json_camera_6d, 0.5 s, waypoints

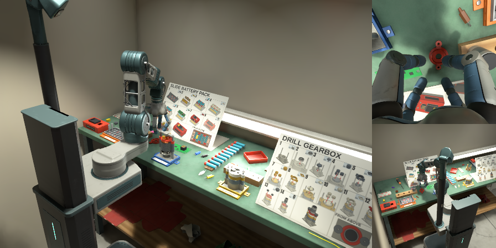R -156 25 1652, -2 91 41, 16 -40 90, 51, tips 0 -35 157, 34 0 157, 0 35 158, -34 0 157. Base. Camera 791, 1 -91 -41
{"arm": {"position": [-0.156, 0.025, 1.652], "rotation": [-0.987, -0.081, 0.142, 0.163, -0.403, 0.901], "gripper": 0.051, "thumb": [0.000, -0.035, 0.157], "index": [0.034, 0.000, 0.157], "middle": [0.000, 0.035, 0.158], "ring": [-0.034, 0.000, 0.157]}, "base": [0.000, 0.000, 0.000]}

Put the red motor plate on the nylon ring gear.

{"arm": {"position": [-0.169, 0.067, 1.679], "rotation": [-0.989, -0.076, 0.128, 0.148, -0.407, 0.901], "gripper": 0.051, "thumb": [0.000, -0.035, 0.157], "index": [0.035, 0.000, 0.157], "middle": [0.000, 0.034, 0.157], "ring": [-0.034, 0.000, 0.157]}, "base": [0.000, 0.000, 0.000]}
